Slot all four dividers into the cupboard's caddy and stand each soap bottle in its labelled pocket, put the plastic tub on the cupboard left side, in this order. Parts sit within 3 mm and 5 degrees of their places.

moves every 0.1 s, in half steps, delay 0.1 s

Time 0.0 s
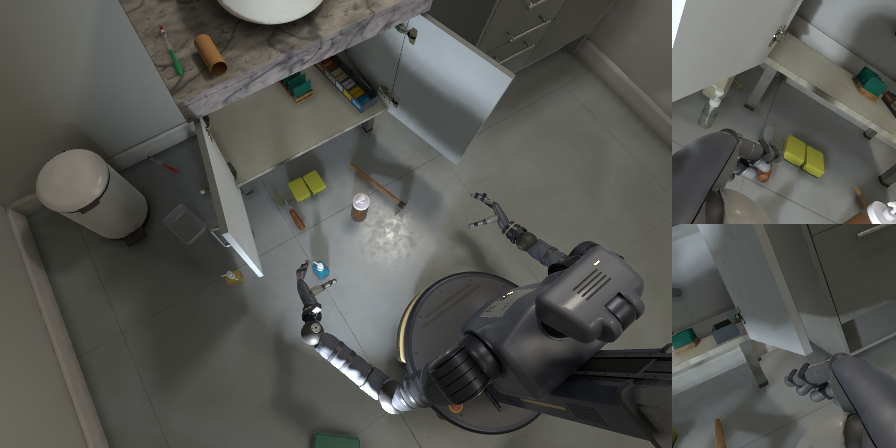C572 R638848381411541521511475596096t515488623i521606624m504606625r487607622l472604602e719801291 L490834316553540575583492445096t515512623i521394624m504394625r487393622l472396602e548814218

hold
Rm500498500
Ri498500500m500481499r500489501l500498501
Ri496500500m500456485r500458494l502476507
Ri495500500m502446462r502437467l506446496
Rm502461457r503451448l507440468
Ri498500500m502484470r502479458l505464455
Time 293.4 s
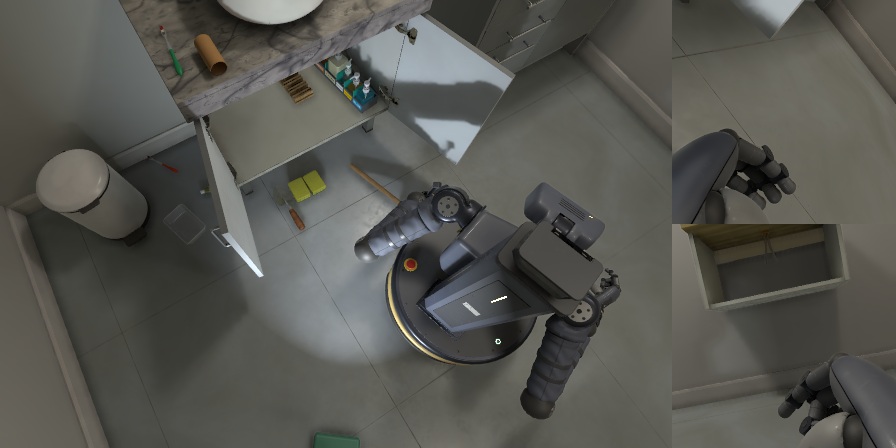C572 R737836309519545587588453505021t514522624i515573625m506544574r490540566l479539559e648822207 L635869397588531463473466410030t515476624i521431625m504430625r487430622l472428609e530829338

B478501464
B485501476
L498500500 B493501488
R500500502 B495501494
B488501494
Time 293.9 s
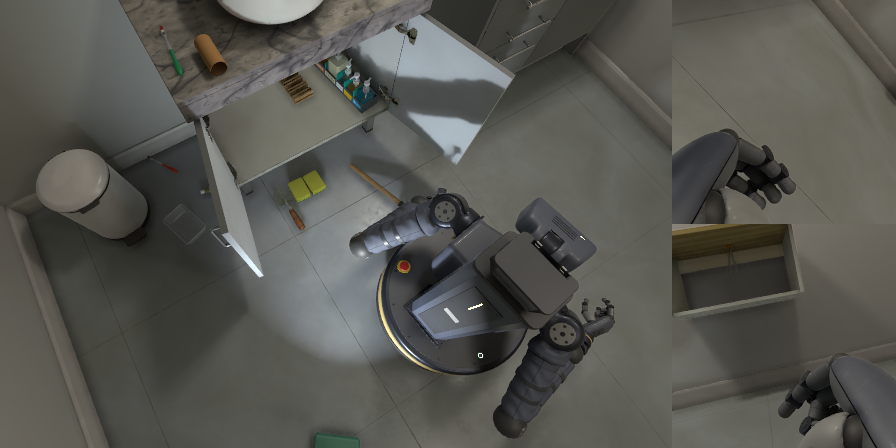C572 R730836291528545585588453496021t514522624i515573625m506544574r490540566l479539559e635823201 L637869389584531454465466413030t515476624i521431625m504430625r487430622l472428609e528829340

B476501490
B464501487
R500500500 L500500500500498500500 B454501484
B446501481
B441501478
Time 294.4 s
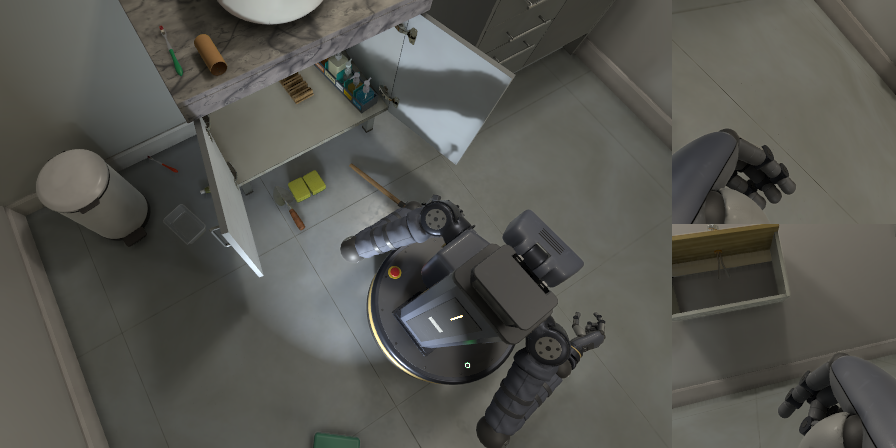C572 R715837274533545583588453491021t514522624i515573625m506544574r490540566l479539559e612823187 L628869377581531450461466415030t515476624i521431625m504430625r487430622l472428609e514829333

B437502476
B436502475
B438502476
B442501478
B448501481
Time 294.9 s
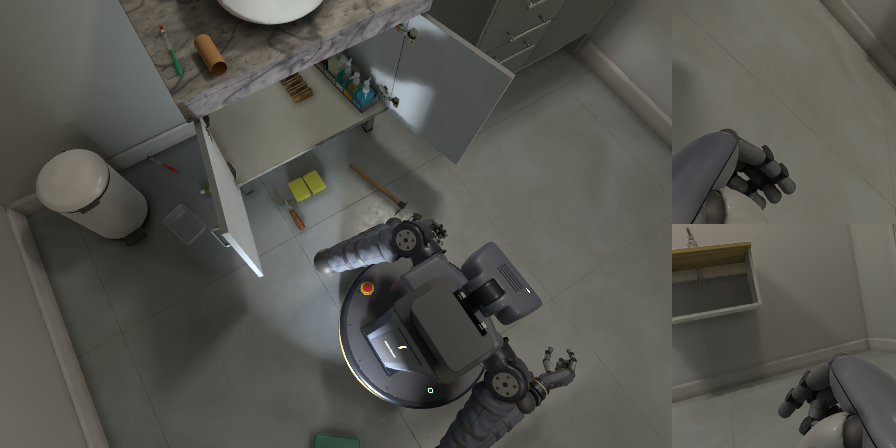C572 R688836248540545580587453483021t514522624i515573625m506544574r490540566l479539559e580823171 L610869357577531443453466418030t515476624i521431625m504430625r487430622l472428609e494829324

B456501484
B467501487
B478500493
B490500498
B498500502
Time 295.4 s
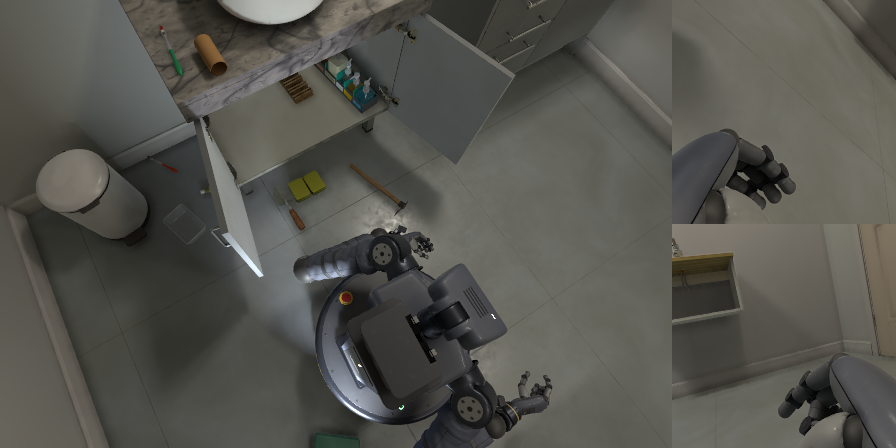C572 R667836230544545577585453478021t514522624i515573625m506544574r490540566l479539559e555823161 L596869344573531439449466421030t515476624i521431625m504430625r487430622l472428609e478829318

B501500508
B501500515
B500500523
R500500502 L498500500 B500500532
B500500540
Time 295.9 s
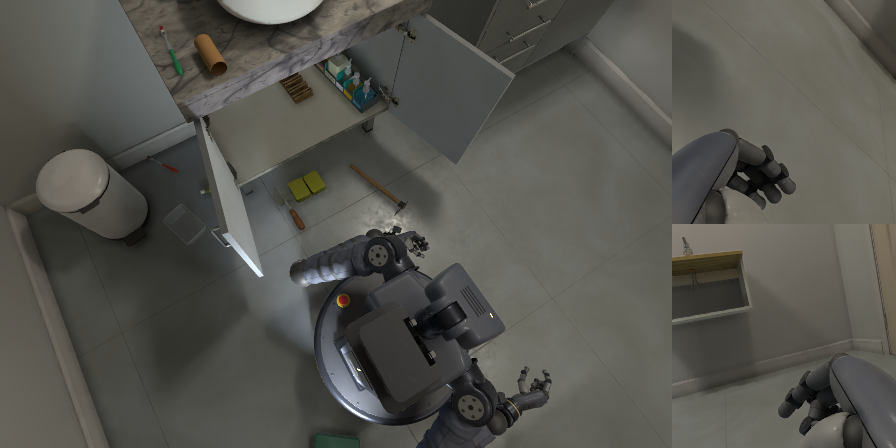C572 R668837236541545579586453483021t514522624i515573625m506544574r490540566l479539559e560823161 L591869346576531443453466419030t515476624i521431625m504430625r487430622l472428609e475829314

B500500547
B500500553
B500500559
B500500564
R500500502 L498500502 B500500569
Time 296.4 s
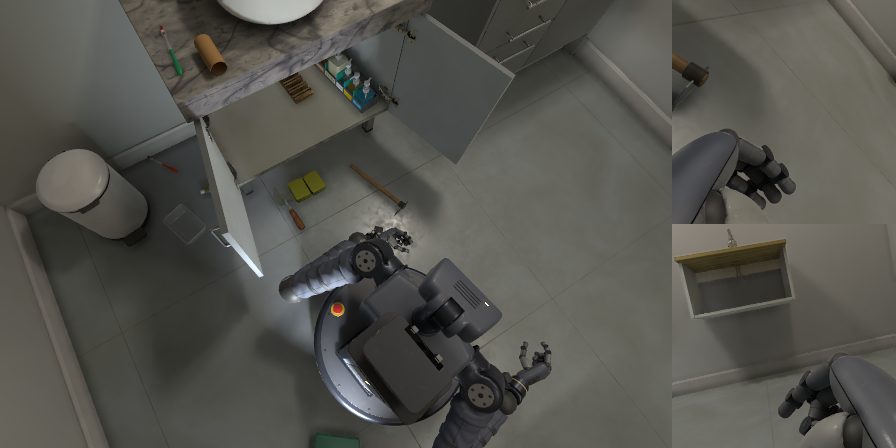C572 R671836261523545586588453501021t514522624i515573625m506544574r490540566l479539559e583823166 L572869352586531460471466411030t515476624i521431625m504430625r487430622l472428609e465829295

B500500573
L500500500 B499500577
B499500579
B500500581
B500500582
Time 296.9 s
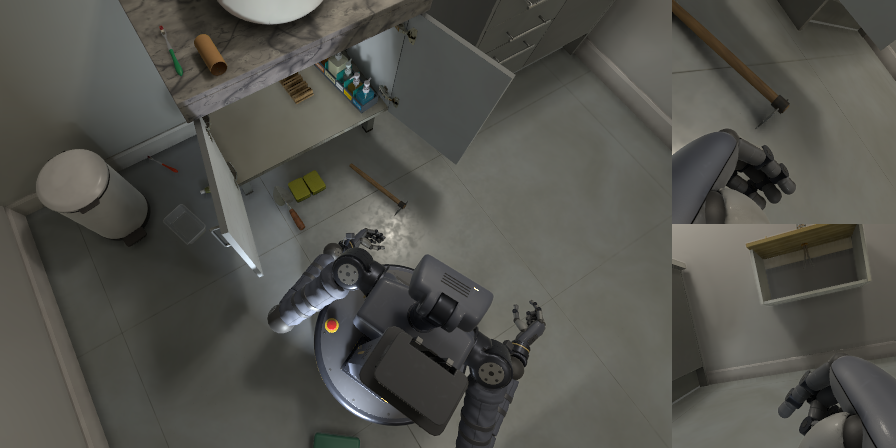C572 R666837295497545589584453526021t514522624i515573625m506544574r490540566l479539559e609824179 L545869354594531486497466406030t515476624i521431625m504430625r487430622l472428609e458828268

B500500583
B500500583
B500500581
B499500579
B499500576
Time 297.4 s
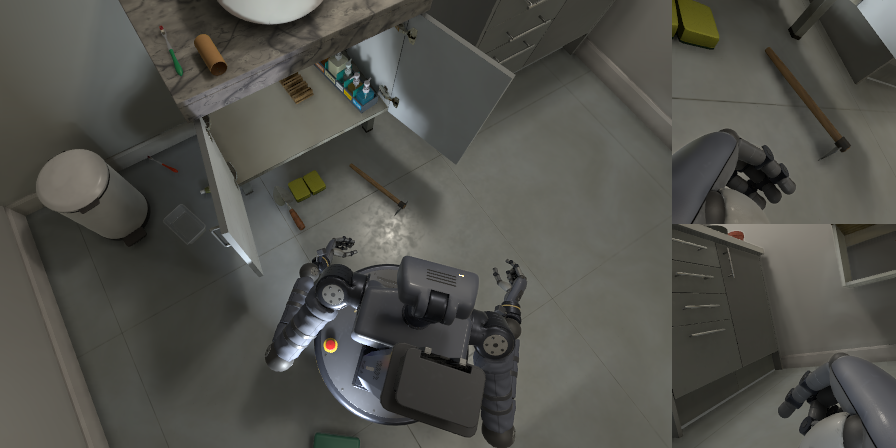C572 R651837326473545585574453549021t514522624i515573625m506544574r490540566l479539559e628824196 L519869349594531513524466409030t515476624i521431625m504430625r487430622l472428609e459828245

B500500573
B500500569
B500500564
B500501558
B500501552
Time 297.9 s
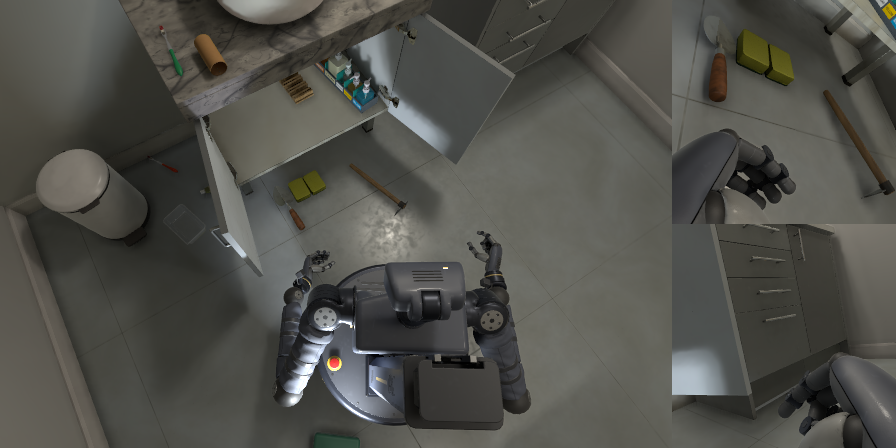C572 R630836350451545574558453567021t514522624i515573625m506544574r490540566l479539559e643824219 L496869336587531538547466419030t515476624i521431625m504430625r487430622l472428609e467828220

B499501546
R502500498 B499501539
B500501532
B500501525
B500501517
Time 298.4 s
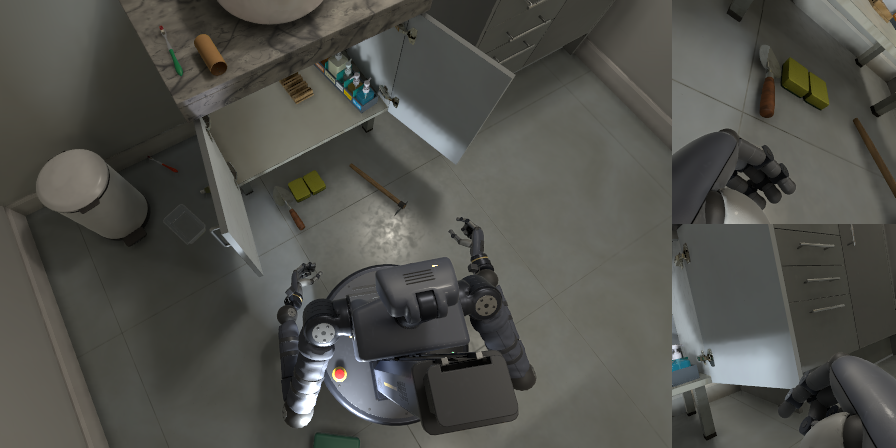C572 R613837362438545565545453576021t514522624i515573625m506544574r490540566l479539559e649823236 L484869325579531553561466428030t515476624i521431625m504430625r487430622l472428609e476828205

R502500500 L502500502 B500501508
hold
hold
hold
hold
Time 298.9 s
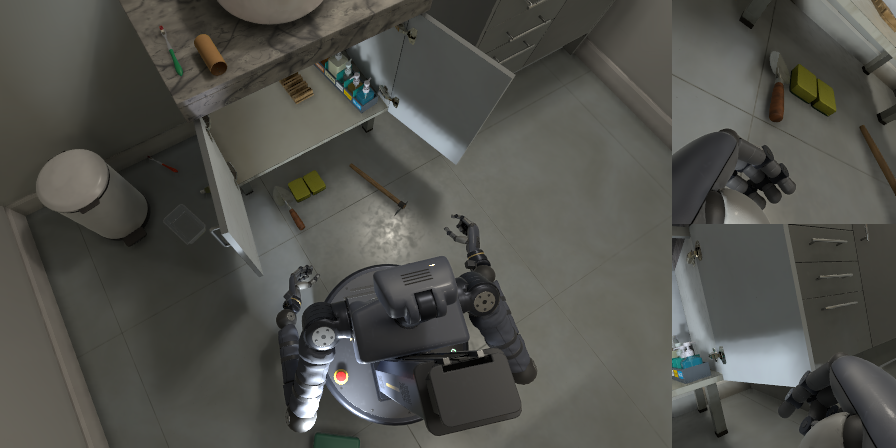C572 R611837364437545563543453577021t514522624i515573625m506544574r490540566l479539559e649823237 L483869324578531555562466430030t515476624i521431625m504430625r487430622l472428609e477829204

L481504494 B500500500
L459506487
L434510479498498502500
L415514473496494502500
L403514472496492502500
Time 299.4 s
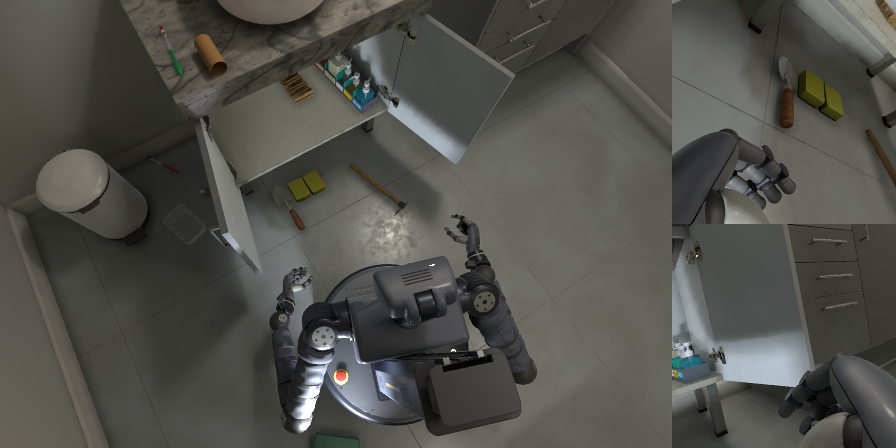C572 R611837363437545563543453577021t514522624i515573625m506544574r490540566l479539559e649823237 L474870322578531555563466430030t515476624i521431625m504430625r487430622l472428609e473826204

L401512474496492502500
L402512478494492504500
L400512480494490504500
L398508484492488505500
L399506490493488507500
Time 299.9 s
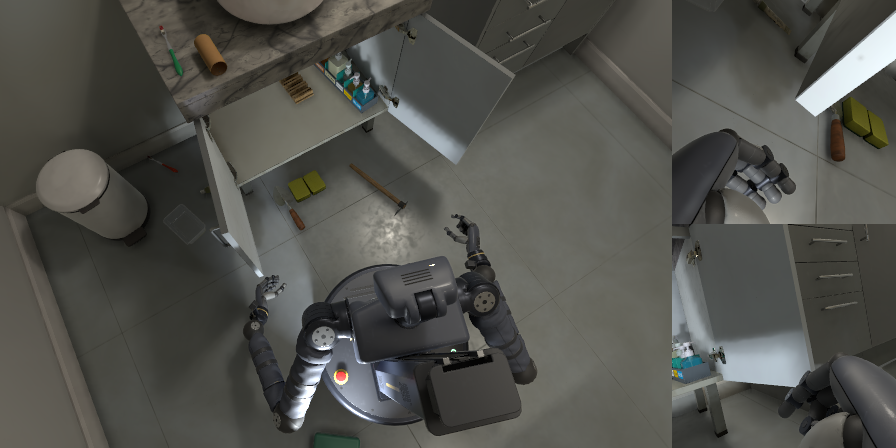C572 R611837363437545563543453577021t514522624i515573625m506544574r490540566l479539559e649823237 L447874315572536559569465437030t515476624i521431625m504430625r487430622l472428609e468825205

L400506498493488507500
L400506504491486507500
L401502516491484507500
L404500528491484509500e437486533
L409500542491484509500e429480538
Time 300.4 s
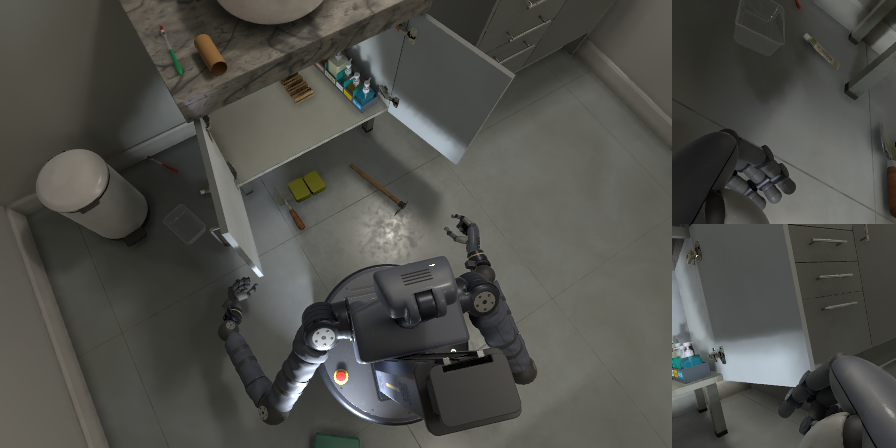C572 R611837363437545563543453577021t514522624i515573625m506544574r490540566l479539559e649823237 L416876316561546565579465451030t515476624i521431625m504430625r487430622l472428609e452824213

L414498551489482509500e427476544
L423494565489482509500
L434494576489482509500
L445494583487480509500
L453492588487478509500
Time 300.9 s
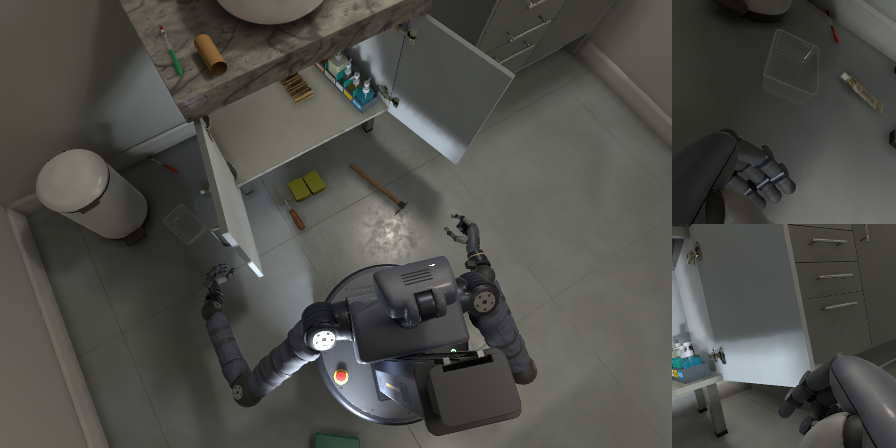C572 R611837363437545563543453577021t514522624i515573625m506544574r490540566l479539559e649823237 L396875331548556568588467465030t515476624i521431625m504430625r487430622l472428609e436818225

L462490594487478511500e469518581
L466492595487478511500e489546589
L474492597487478511500
L480490594487478509500
L486490577489482509500
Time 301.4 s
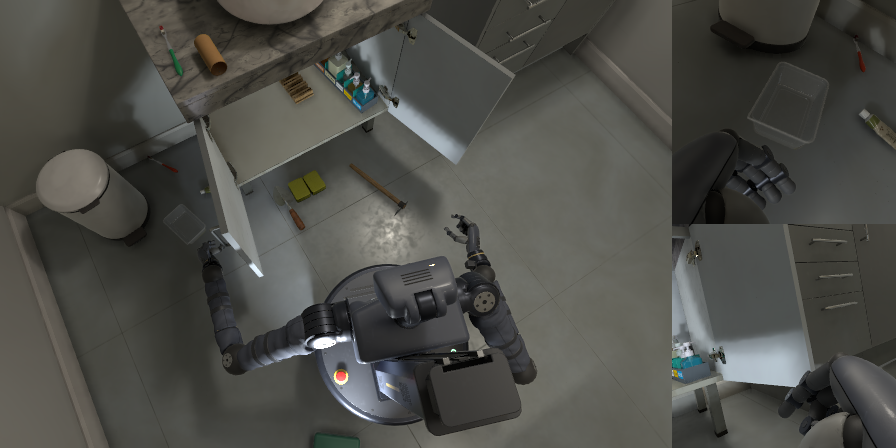C572 R611837364437545563543453577021t514522624i515573625m506544574r490540566l479539559e649823237 L385874359527569567596473489030t515476624i521431625m504430625r487430622l472428609e428825253

L493492555493486507500
L498496528
hold
hold
L500500500
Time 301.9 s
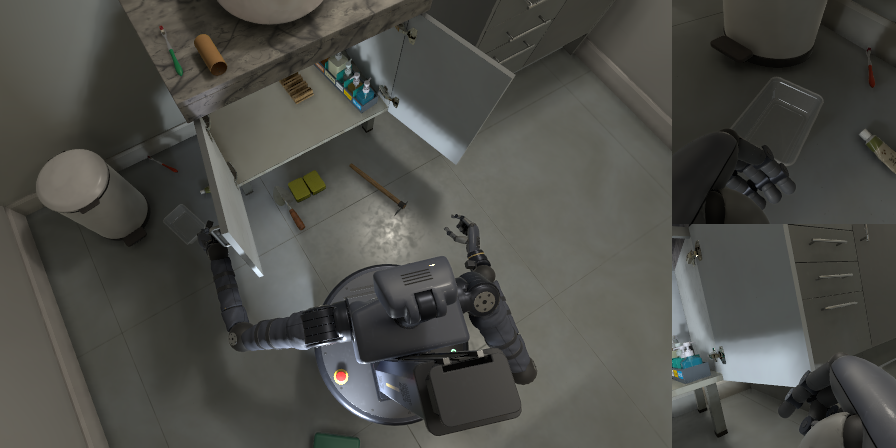C572 R611837363437545563543453577021t514522624i515573625m506544574r490540566l479539559e649823237 L383872369519573566597476499030t515476624i521431625m504430625r487430622l472428609e429828262

B500500501
B500500507
B500500519
B500500533
R498500500 L500500498 B500500545
L498500496 B500500555
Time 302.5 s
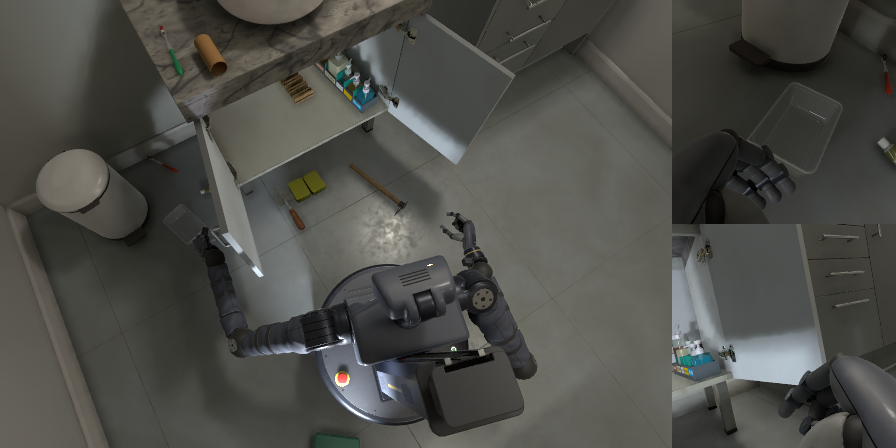C572 R606837366434545560539453579021t514522624i515573625m506544574r490540566l479539559e651823243 L377872360515573567597476504030t515476624i521431625m504430625r487430622l472428609e429829256

B500500563
B500500570
R498500502 B500500573
L500500498500498500500 B500500575
R500500500 B499500573
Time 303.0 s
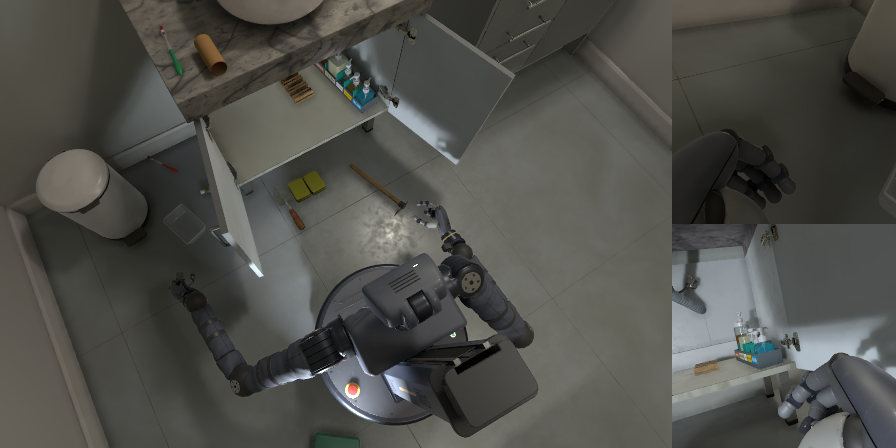C572 R578837377421545542519453586021t514522624i515573625m506544574r490540566l479539559e652824267 L358872315499573569593476527030t515476624i521431625m504430625r487430622l472428609e434828226

B499500570
B500500563
L500500502 B500500555
B500500545
R502500500 L500498502 B499500533
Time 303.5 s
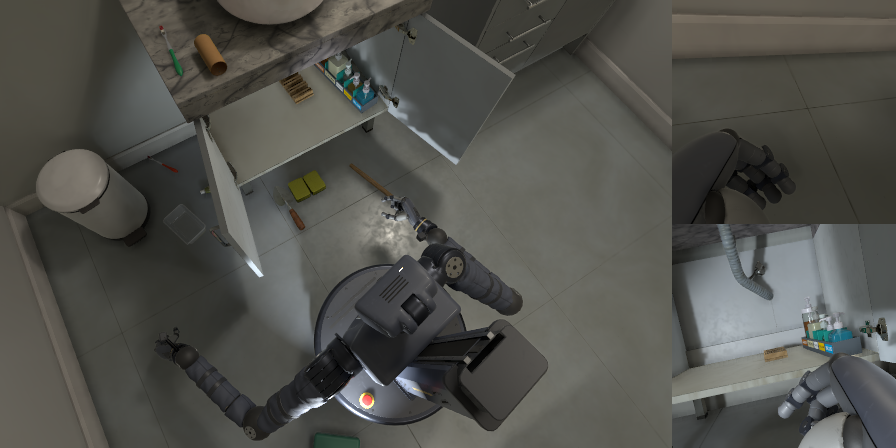C572 R546837379413545519495453588021t514522624i515573625m506544574r490540566l479539559e646824295 L351873261480573566582476552030t515476624i521431625m504430625r487430622l472428609e449829194

L500500502 B500500520
R502500500 L500498504 B501500509
R502500500 L500500504498502500500 B509500507
B522500514
B537501524
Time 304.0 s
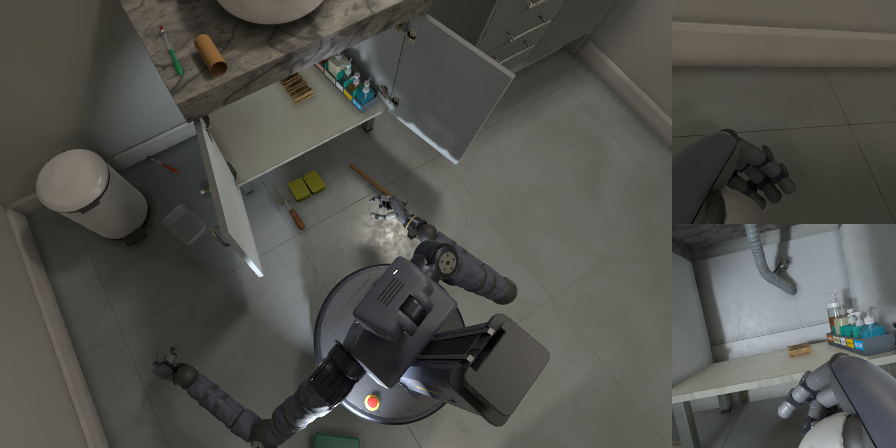C572 R538836380412545514490453588021t514522624i515573625m506544574r490540566l479539559e643823300 L351872250476573564579476556030t515476624i521431625m504430625r487430622l472428609e451829190

L500502498 B548501531
B555502535
R498500500 B558502538
L500500498 B557502538
B551502534
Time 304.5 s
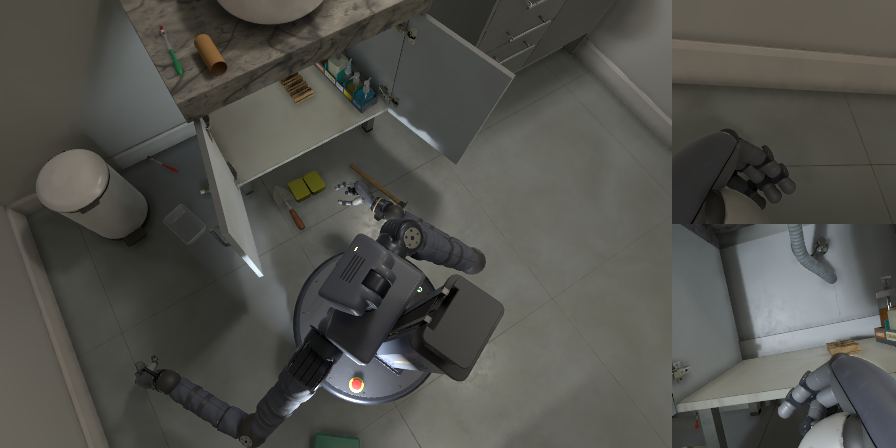C572 R503837394411545503479453586021t514522624i515573625m506544574r490540566l479539559e618823328 L333872241469573561572477566030t515476624i521431625m504430625r487430622l472428609e440829195

B541501528
B528501519
R502500500 L498498504 B514500509
B503500499
B499500487
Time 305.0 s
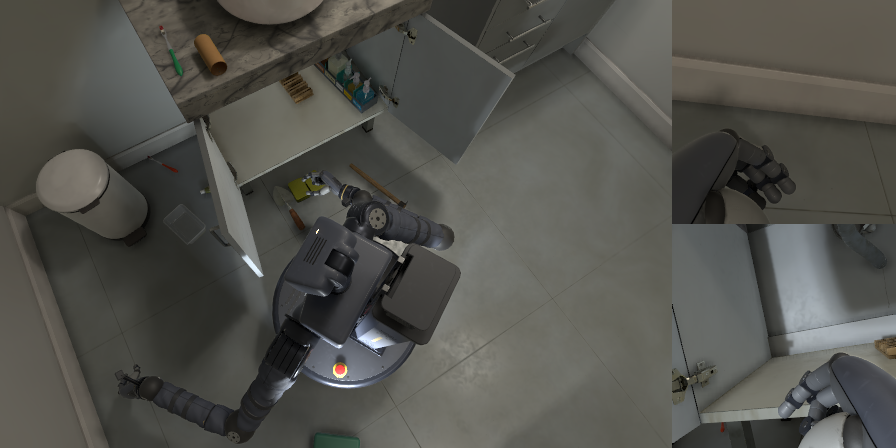C572 R477837401411545495471453583021t514522624i515573625m506544574r490540566l479539559e597823346 L321872235463573558566477572030t515476624i521431625m504430625r487430622l472428609e431829198

B499500476
R502500502 L500502502 B500500463
B500500452
L500500502 B500500443
R502500500 L500498502 B500500435
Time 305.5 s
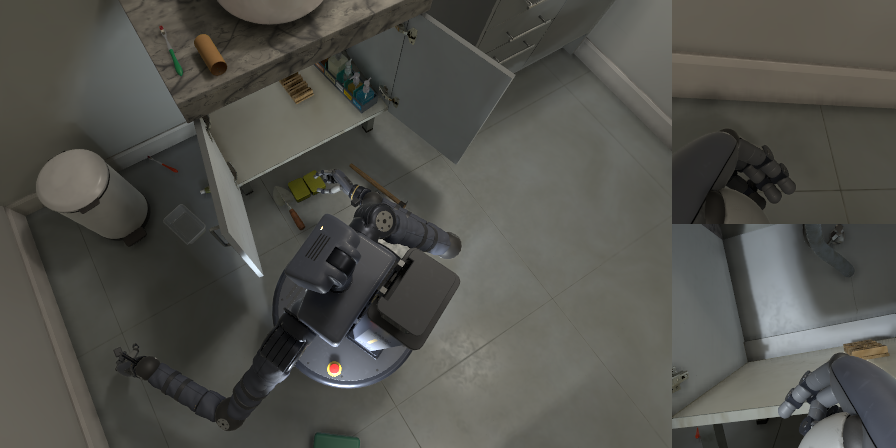C572 R493837405411545507483453587021t514522624i515573625m506544574r490540566l479539559e605823332 L316873261471573562575477562030t515476624i521431625m504430625r487430622l472428609e418829212

B500500429
L500500502 B500500426
B501500424
B501500424
B500500427
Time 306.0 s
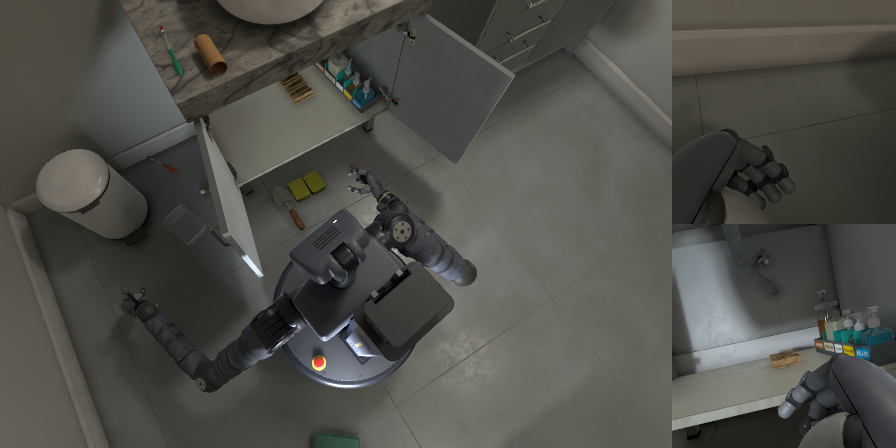C572 R522837407415545528504453588021t514522624i515573625m506544574r490540566l479539559e613823311 L315872311487573567588477542030t515476624i521431625m504430625r487430622l472428609e404829235

B500500432
B500500439
B500500447
B500500457
L498500498 B500500468
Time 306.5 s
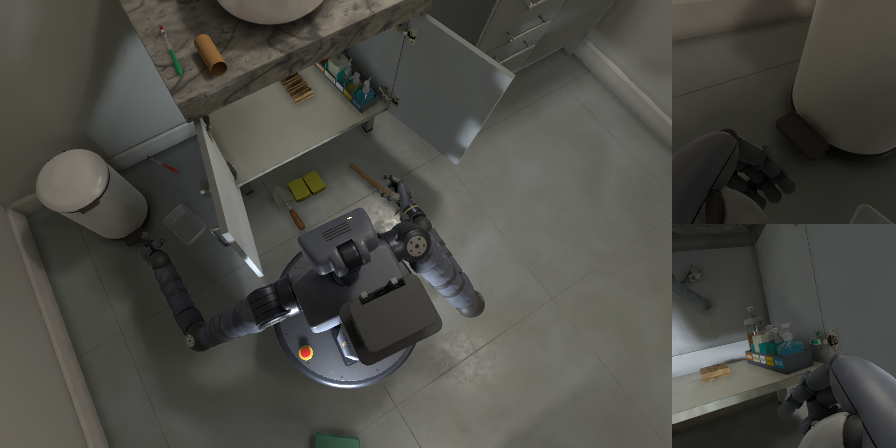C572 R551837401425545548526453584021t514522624i515573625m506544574r490540566l479539559e615823286 L327872360504573568595477519030t515476624i521431625m504430625r487430622l472428609e394829265

R498500500 B500500480
L498500496
R498500502
hold
R500500500 L500498500
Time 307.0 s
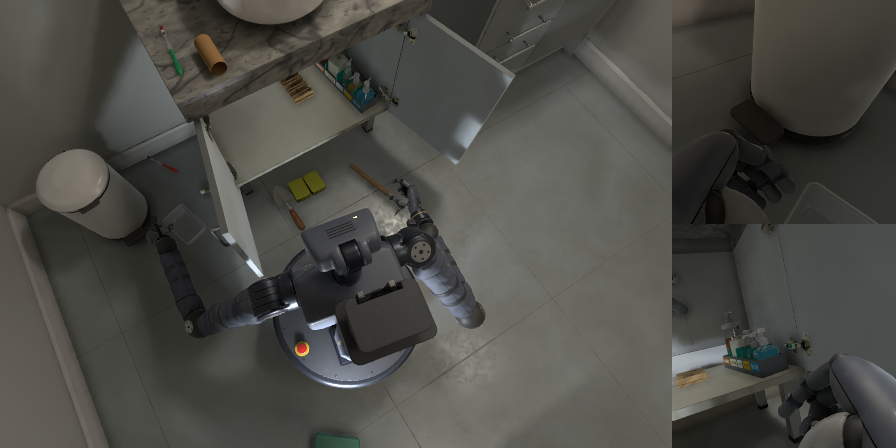C572 R558837399428545553532453582021t514522624i515573625m506544574r490540566l479539559e614823280 L332873371509573568596477513030t515476624i521431625m504430625r487430622l472428609e393829272

hold
hold
hold
L506502496500494502500
L511504491502488504500
L517510487505480508500
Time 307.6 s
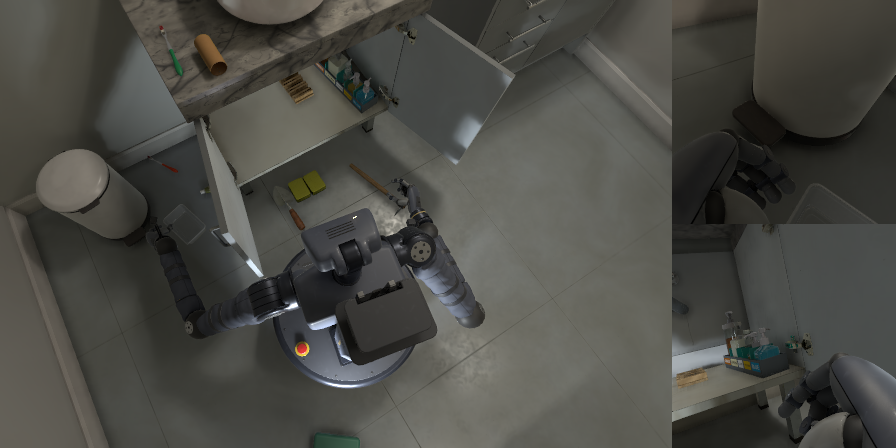C572 R558837399428545553531453582021t514522624i515573625m506544574r490540566l479539559e614823280 L332872371507573568596477515030t515476624i521431625m504430625r487430622l472428609e393829272

L521510482505474514500
L523506484505472516500
L523500486505472516500
L523500486505470518500
L521502488505470518500
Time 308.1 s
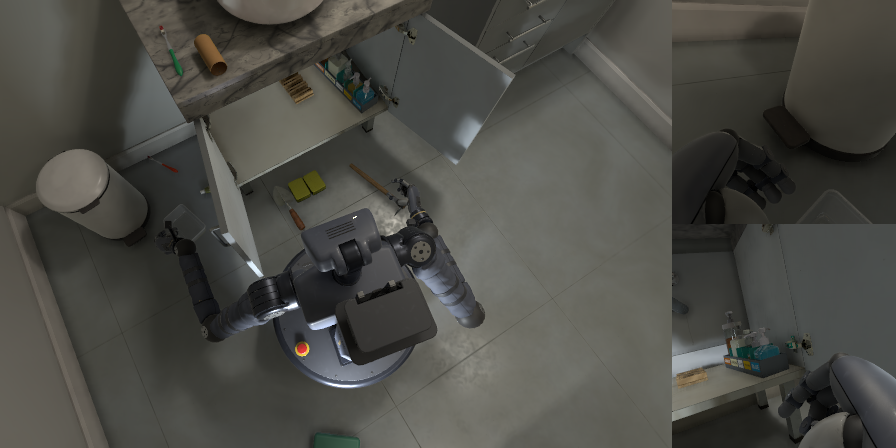C572 R558837399428545553531453582021t514522624i515573625m506544574r490540566l479539559e614823280 L337874366480569570592488538030t515476624i521431625m504430625r487430622l472428609e408843271

L516510495504472518500e544536524
L510518501503474516500e539530531
L504524506501480512500
L501522506501486508500
L499514506501492506500
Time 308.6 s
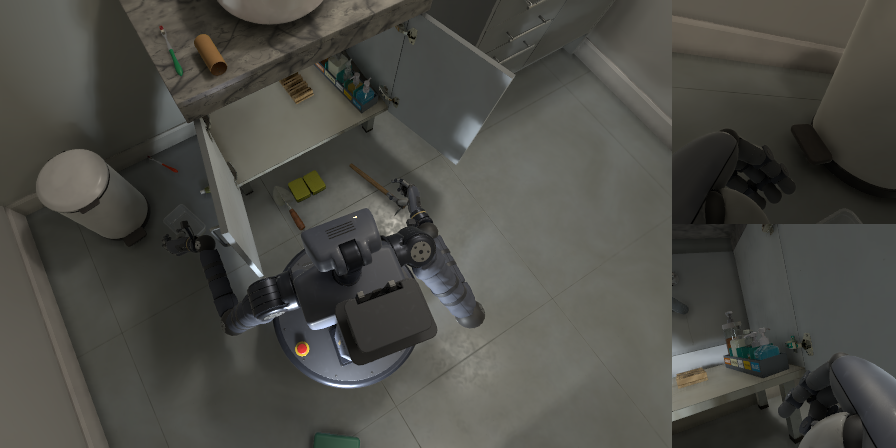C572 R558837399428545553531453582021t514522624i515573625m506544574r490540566l479539559e614823280 L339878365455562564581499558030t515476624i521431625m504430625r487430622l472428609e417850278

L500506502500498502500
L500500500
hold
L498502500
L495518506
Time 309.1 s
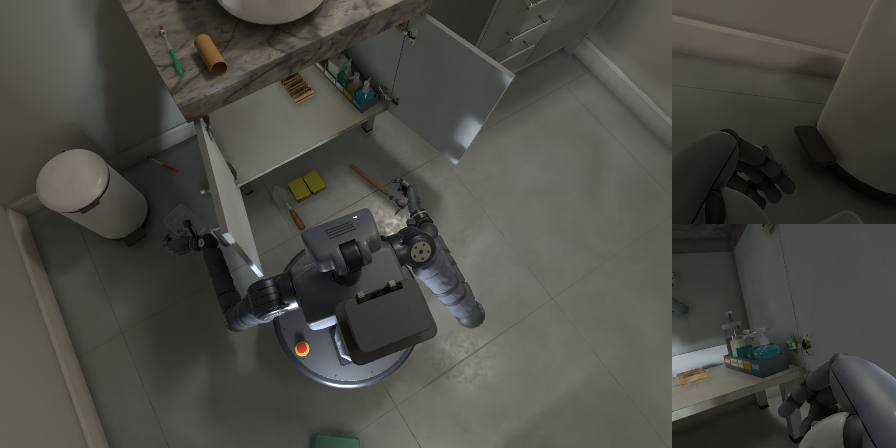C572 R558837399428545553531453582021t514522624i515573625m506544574r490540566l479539559e614823280 L339879366453561563580500560030t515476624i521431625m504430625r487430622l472428609e418850279

L489536515
L488544519
L488546519
L487544517
L489542515e494496529
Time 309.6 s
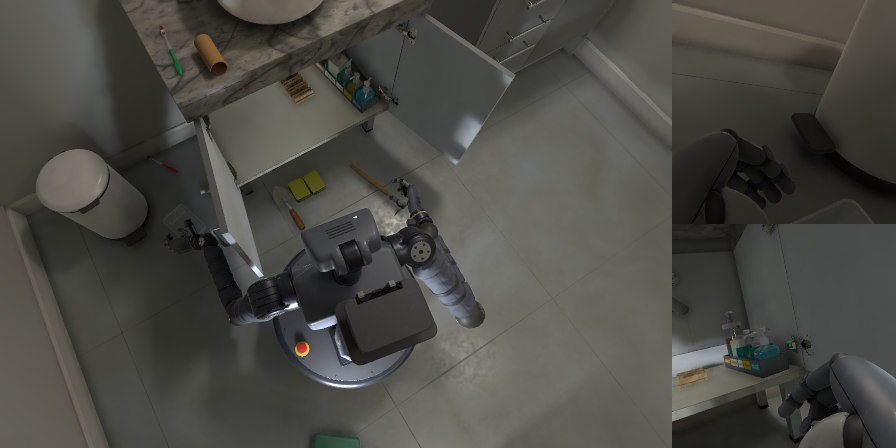C572 R558837399428545553531453582021t514522624i515573625m506544574r490540566l479539559e614823280 L336888370453561563580500560030t515476624i521431625m504430625r487430622l472428609e418851285

L489536513
L489530513
L495518508
hold
hold
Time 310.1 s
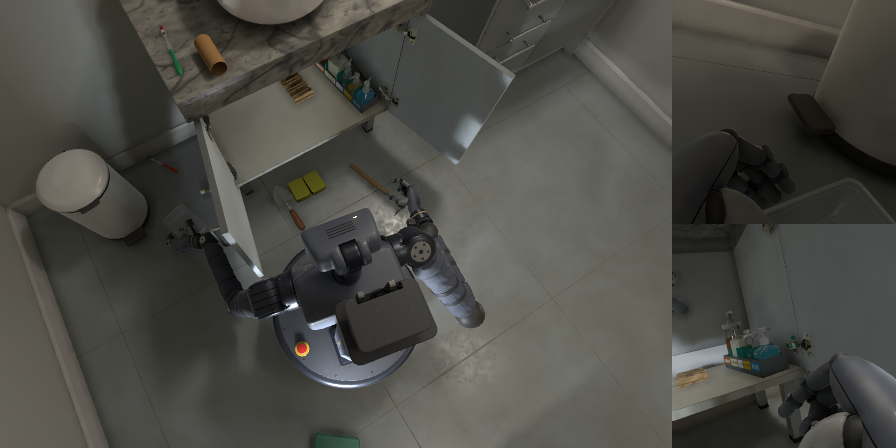C572 R558837399428545553531453582021t514522624i515573625m506544574r490540566l479539559e614823280 L333897373453561563580500560030t515476624i521431625m504430625r487430622l472428609e418850292

Lt500497500i500504500m500504500r500505500l500504500
Lt500496500i500505500r500506500l500505500
Li500505500m500505500r500506500l500505500
Lt500497500i500505500m500505500r500506500l500505500
Lt500497500i500505500m500505500r500506500l500505500
Lt500497500i500505500m500505500r500506500l500506500
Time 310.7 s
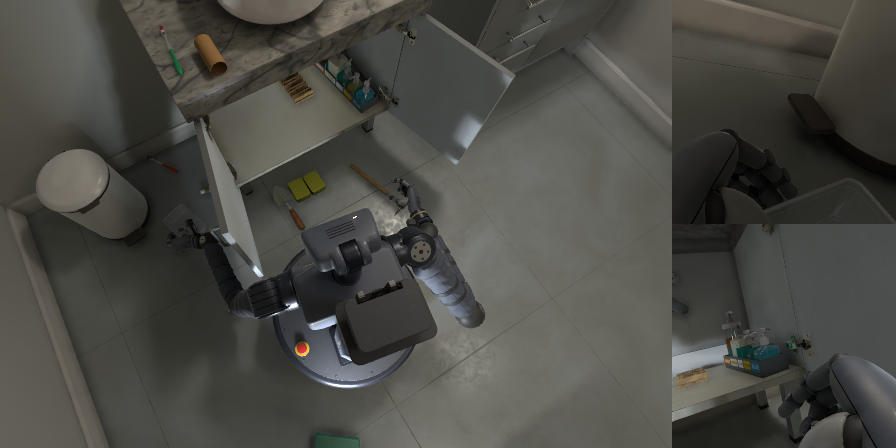C572 R558837399428545553531453582021t514522624i515573625m506544574r490540566l479539559e614823280 L333897373453562563580500560020t515472624i521437625m504436625r487437622l472434609e418850292

Lt500497500i500505500m500505500r500506499l500506500
Lt500497500i500505500m500505500r500506499l500506500
Lt500496500i500506500m500505500r500506500l500506500
Lt500496500i500506500m500505500l501505500
Lt500496500i500505500m500505500
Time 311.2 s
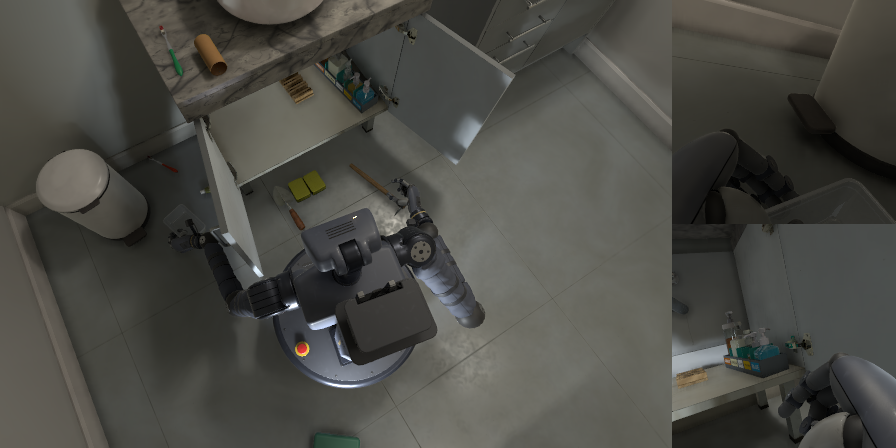C572 R558837399428545553531453582021t514522624i515573625m506544574r490540566l479539559e614823280 L333897373453562563580500560006t515466624i521446626m504445625r487448622l472445609e418850292

Lt500496500m500504500
Lt500497499i500503498m500500499r500504500l500505500
Lt500493498i500506498m500500499
Lt501489496i499507497m500500499
hold
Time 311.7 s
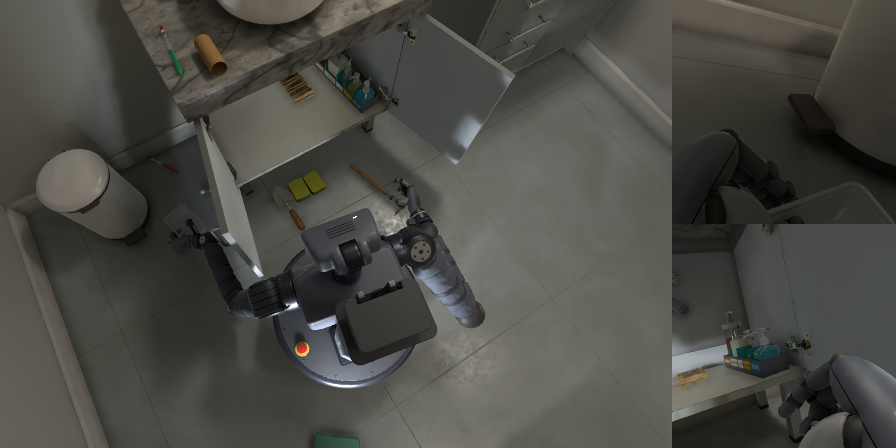C572 R558837399428545553531453582021t514522624i515573625m506544574r490540566l479539559e614823280 L333897373453562563580500560001t516464624i521448626m504448624r487452622l472451610e418850292

Lt500490497i499509497m500502500
Lr501502499
hold
L500498500
L500482500
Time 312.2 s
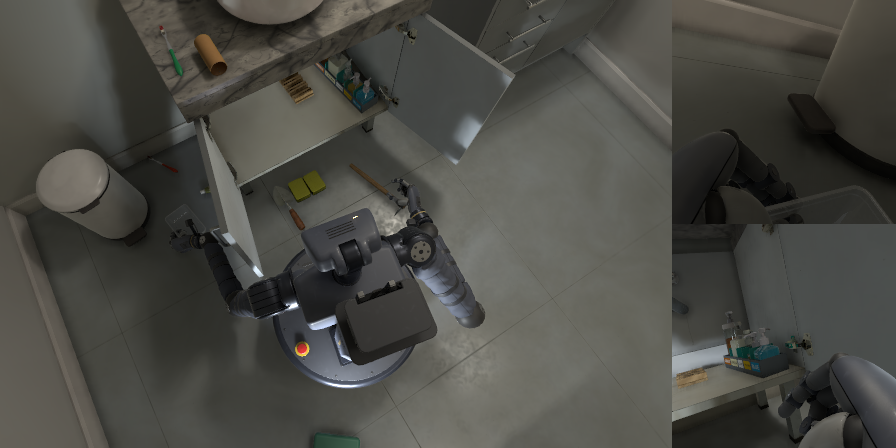C572 R558837399428545553531453582021t514522624i515573625m506544574r490540566l479539559e614823280 L333897373453561563580500560000t516463624i521448626m504450625r488453622l472451609e418850292

L502464500
L508448505500506500500
L519442512500514500500
L536452521500522500500e489494465
L551472530500530500500e489494463
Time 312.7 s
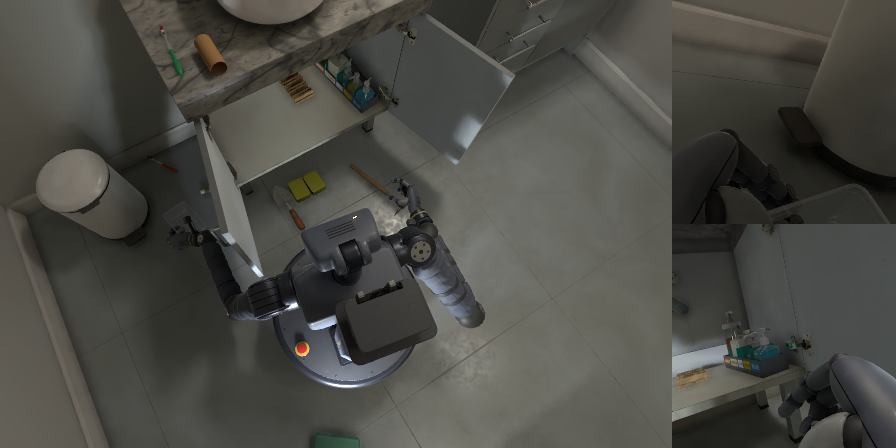C572 R558837399428545553531453582021t514522624i515573625m506544574r490540566l479539559e614823280 L336886374456562566583500556000t515464624i521449626m504450625r488453622l473451609e417850287

L561492539500536500500e493496470
L570504542500538500500e498498476
L574504546502536500500e498498482
L578498548502536500500e495496488
L576486546500534500500e489492491
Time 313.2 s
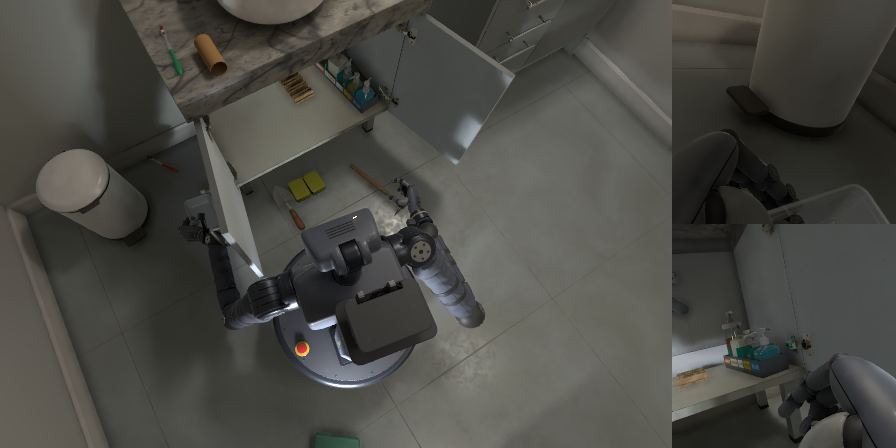C572 R558837399428545553531453582021t514522624i515573625m506544574r490540566l479539559e614823280 L354884385479562576596500527000t515464624i521449626m504450625r488453622l473451609e415849280

L568480542500532500500e483490493
L553482534500526500500e482490498
L538488523500520500500
L519494512
hold
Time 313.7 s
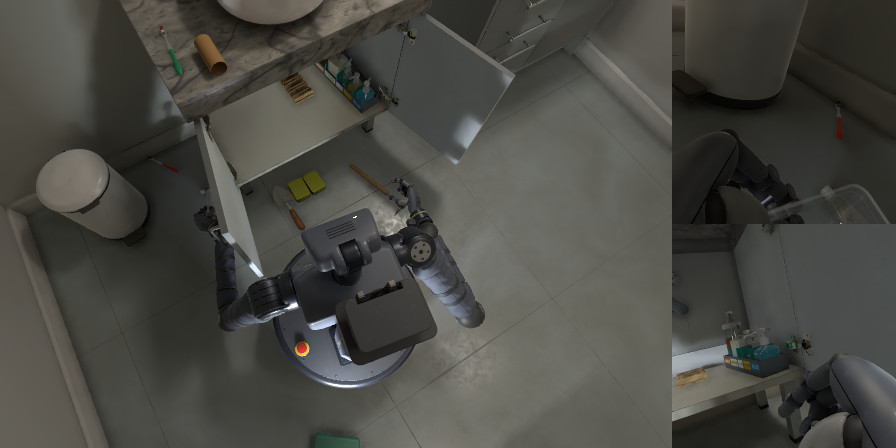C572 R558837399428545553531453582021t514522624i515573625m506544574r490540566l479539559e614823280 L372880396500562579600500500000t515464624i521449626m504450625r488453622l473451609e412847279

L500500500500502498500
hold
hold
hold
B500500505
